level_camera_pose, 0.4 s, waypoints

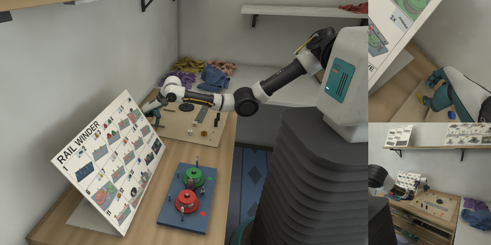R -152 600 914, 0 100 1, -100 0 10, 27, tips 15 26 124, 24 68 125, 6 67 126, -10 40 66, -21 39 60. Base. Camera 642, 0 54 84, 100 0 0
R462650478500600501400500510027t500500500i500500500m500500500r500500500l500500500 B500500500

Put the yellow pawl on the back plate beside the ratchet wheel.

R468650482500600500401500513027
